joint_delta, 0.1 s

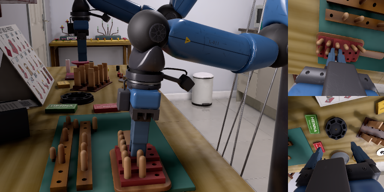R joints 5 27 87 0 -114 -5, 580 -262 166, 0 0 -100, 0 -100 0, 94. L joints 15 6 98 1 -99 -16, 478 316 61, 9 0 -100, -2 -100 0, 11. Torso joints 716. Base. Camera 569 869 316, -18 -95 -26, -98 18 0

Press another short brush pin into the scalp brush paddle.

R501499504500497500500 L500500510501488500489 B500500500
